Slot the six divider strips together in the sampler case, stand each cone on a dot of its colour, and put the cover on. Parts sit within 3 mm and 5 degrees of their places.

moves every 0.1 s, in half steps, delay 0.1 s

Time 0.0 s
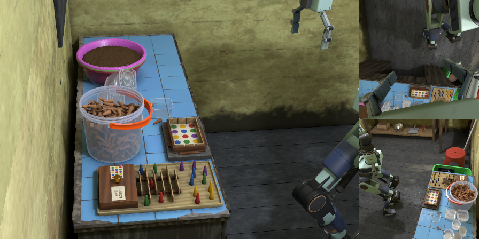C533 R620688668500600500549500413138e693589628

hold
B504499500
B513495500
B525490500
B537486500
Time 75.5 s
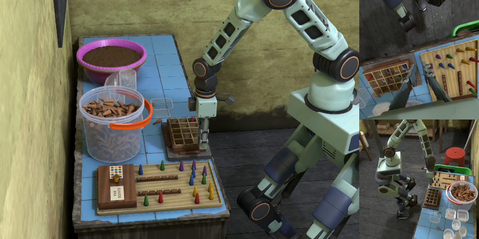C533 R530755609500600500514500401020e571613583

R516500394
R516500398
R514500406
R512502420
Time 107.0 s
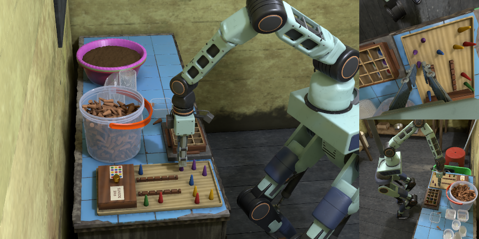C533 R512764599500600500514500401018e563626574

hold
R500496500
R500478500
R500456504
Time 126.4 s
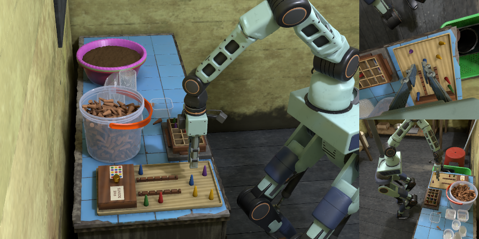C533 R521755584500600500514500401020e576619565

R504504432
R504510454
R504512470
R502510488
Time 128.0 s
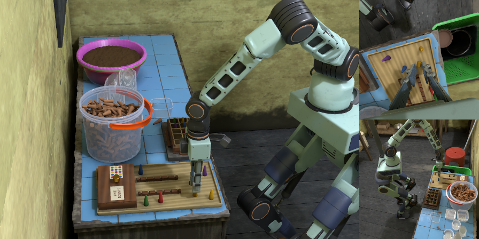C533 R523764567500600500514500401020e577625557

hold
R500500500500500500487
hold
hold
hold
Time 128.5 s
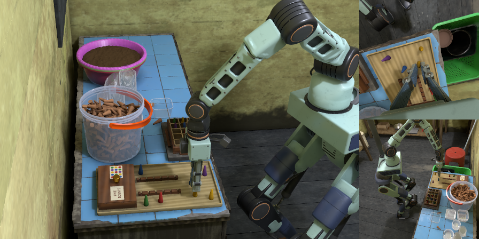C533 R522764567500600500514500401008e577625557

R500488500500500500497
R500466500
R498446512
R494436534
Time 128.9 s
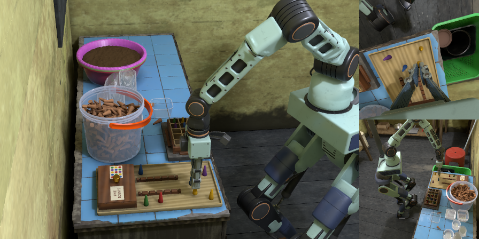C533 R522760567500600500514500401006e579623557

R488448562
R482474588
R480494602
R480500606e462502544
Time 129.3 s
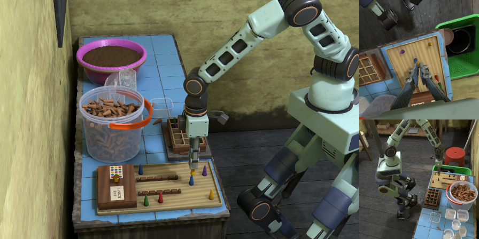C533 R520750580500600500514500401006e579616565

R480500606
R480500604
R478500606
R478500606
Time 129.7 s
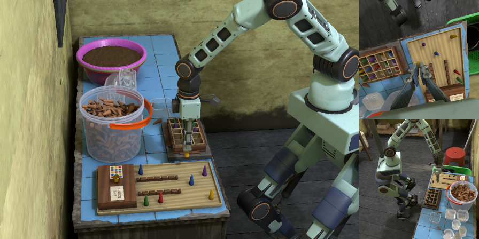C533 R516750603500600499514499401006e570617576

R480500602e466512548
R482500598e468516546
R482500588e472514544
R484500576e476512540
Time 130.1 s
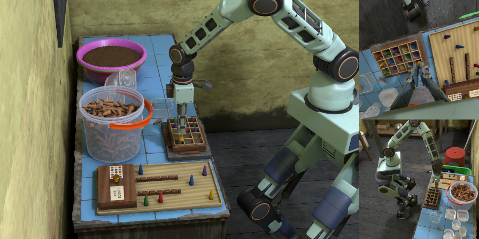C533 R512750626501600499514499401006e562619587

R488502558e482512532
R492504542e486510522
R496506524
R498508510
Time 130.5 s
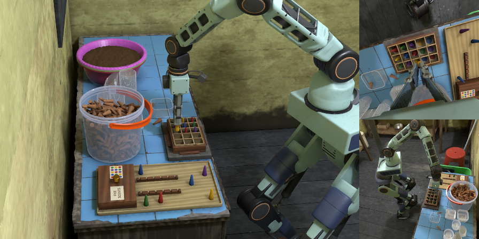C533 R509750639500600500514499401006e558622595

hold
hold
hold
R500512500
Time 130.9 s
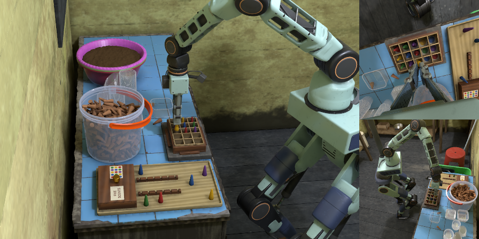C533 R509751641500600500514500401006e557623596

R500526502
R500530502
R500528500
R500522500
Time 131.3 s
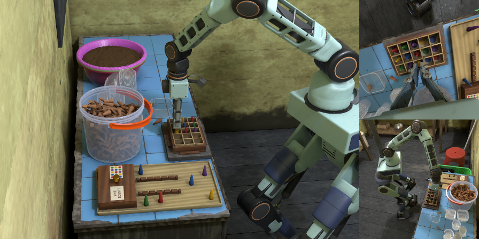C533 R509756641500600500514500401006e555625597

R498516500
R500508500
R500502500500500500514
hold
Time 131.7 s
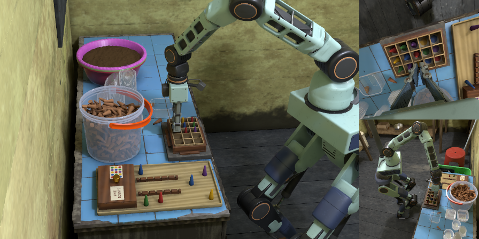C533 R509759641500600500514500401006e553627597

hold
hold
hold
hold
R500488500
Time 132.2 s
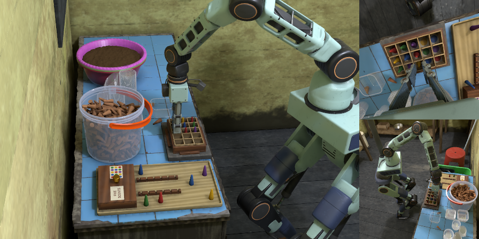C533 R508759641500600500514500401020e553627597

R502476496
R510480472
R520490442
R528496420e530478448
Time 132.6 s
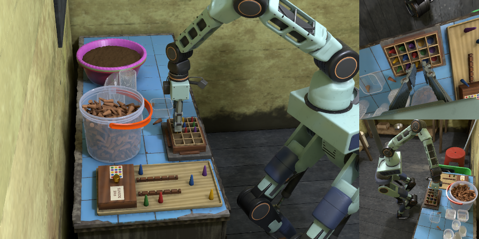C533 R510756637500600500514500401021e556624596

R532498410e534480444
R534500406e536480446
R532500406e538482448
R532500406e538484450
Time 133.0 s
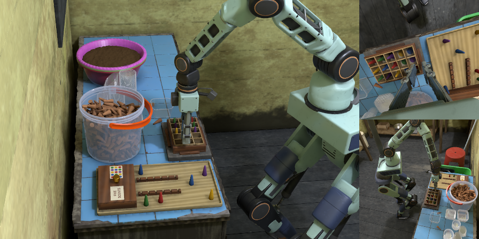C533 R517755617500600500514500401021e563620584

R532500406e540486450
R534500408
R534500406
R532500406
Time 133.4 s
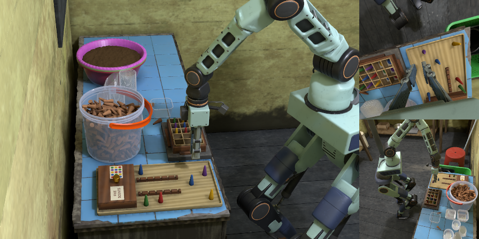C533 R524755596500600500514500401021e572617573

R532500406
R530500412500500500500
R528500418e540502456
R526502428e534504462
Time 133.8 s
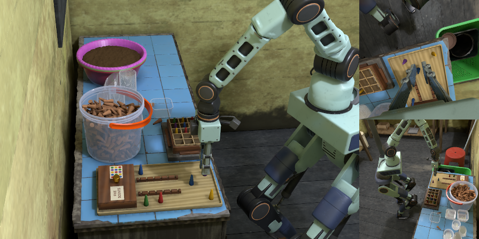C533 R531755576500600500514500401021e581615564

R520506444e524506474
R514510460
R508512474
R504510488
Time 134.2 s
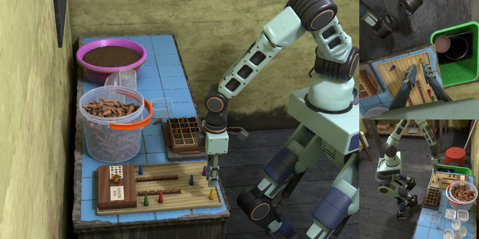C533 R535757565500600500514500401021e587617557

R500508496
hold
hold
hold
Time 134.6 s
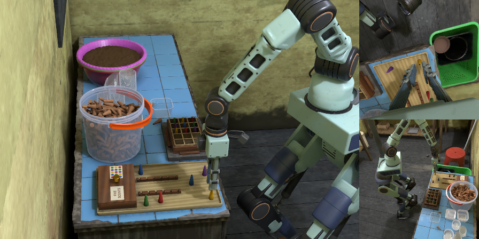C533 R535758564500600500514500401020e587618556

R500508500
R500518498
R500522498
R500520500
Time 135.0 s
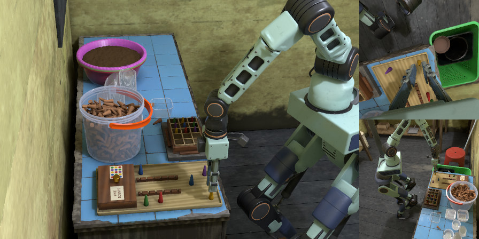C533 R535761564500600500513500401021e586619556

R500514500
R500510500
hold
hold
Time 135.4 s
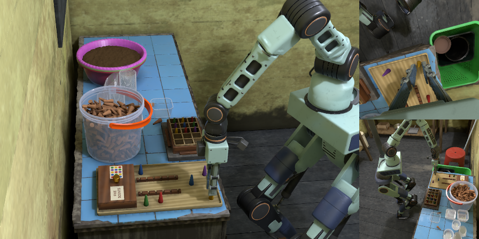C533 R535764564500600500514500401021e584621556

hold
R500500500500500500487
hold
hold
hold
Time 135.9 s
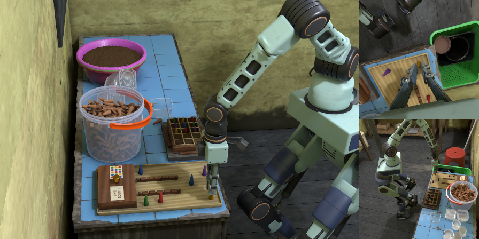C533 R535764564500600500514500401009e583621556

R500500500500500500497
hold
R500488500
R500466500
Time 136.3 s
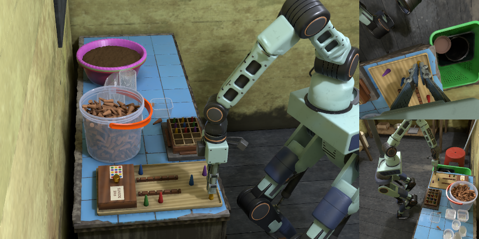C533 R535764564500600500514500401006e583621556

R500446512
R496438532
R492448558
R490474584e486480538
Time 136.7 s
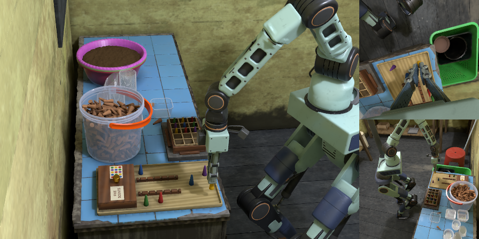C533 R534753567500600500514500401006e588614560

R486492600e470490540
R486500604e462494544
R486500602e462496548
R488500602e464498548
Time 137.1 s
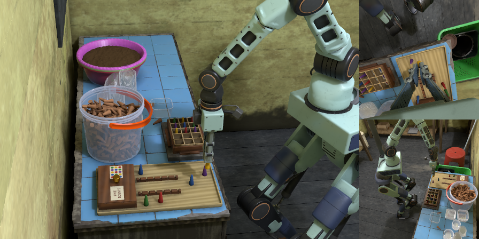C533 R532750587500600500514500401006e583611569

R488500602e464502548
R488500602e464504550
R488502598e464506550
R488500596e466508548
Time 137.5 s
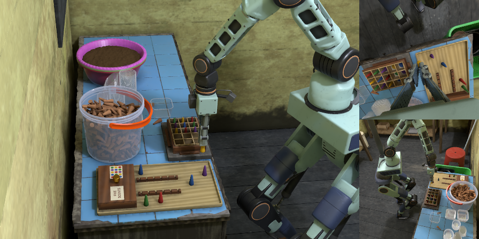C533 R529750610500600500514500401006e575611580

R488500586e472510544
R490500574e476510538
R492502556e480510528
R494504540e486508520
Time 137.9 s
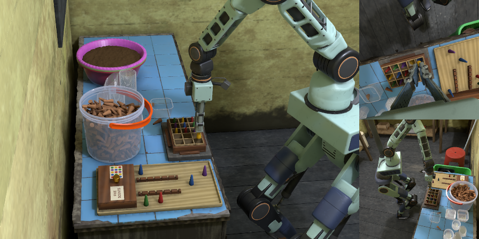C533 R527750629500600500514500401006e568612591

R498506522e490508512
R500506510
R500506502
hold
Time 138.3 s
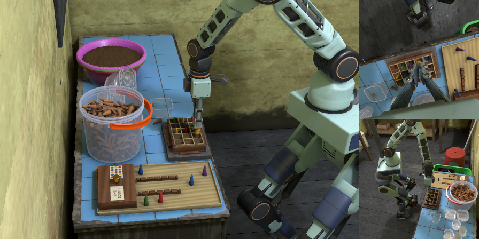C533 R526751635500600500514500401006e566614594

hold
hold
R500512498
R500524498
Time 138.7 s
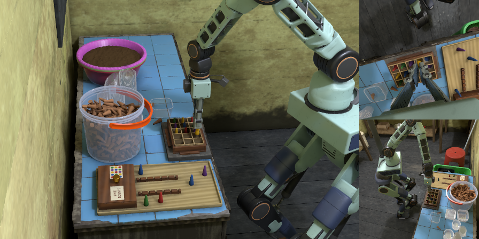C533 R526752635500600500514500401006e565614594

R498530500
R500528500
R500522498
R500514500
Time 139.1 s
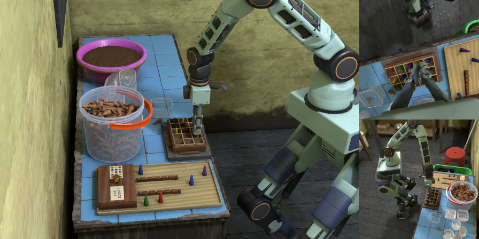C533 R526758634500600500514500401006e562617595

R500508500
R500502500500500500514
hold
hold
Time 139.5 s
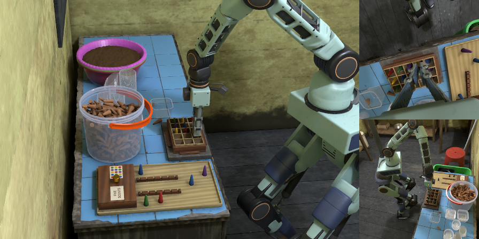C533 R526759634500600500514500401010e561618596

hold
hold
hold
R500488500
R498478496
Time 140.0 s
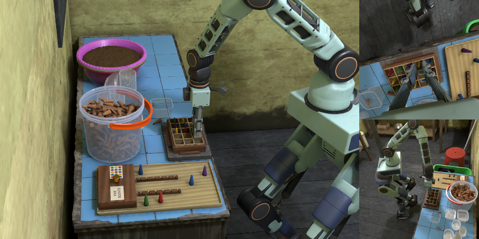C533 R526759634500600500514500401020e561618596

R486480470
R470490442
R458496420e506514442
R452498410e504520436
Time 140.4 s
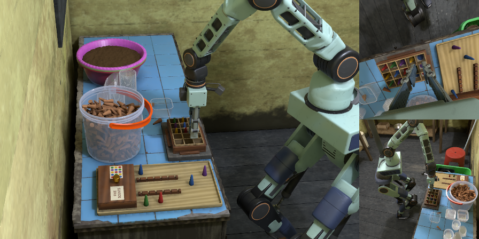C533 R522755626500600500514500401020e564617591

R450500404e504522440
R450502404e504522446
R450502404e504526448
R452500406e504528452
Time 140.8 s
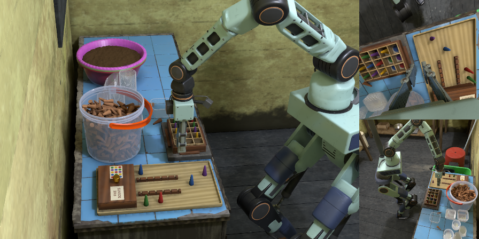C533 R511755605500600501514501401020e565622577

R452500406e504530456
R450500404e502532458
R450500404e500536460
R450500406e498538464
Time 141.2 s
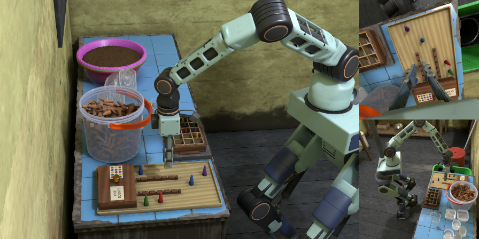C533 R500755584500600501514501401020e565629566

R452500408e494540470
R454500412e492542474
R460502424e490540480
R466506438e490536486
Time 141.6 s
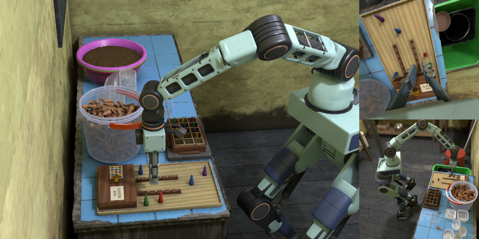C533 R489755564501600501514501401020e564638559

R476510456e492528492
R486512472e492520496
R494510488e496510498
R498508496
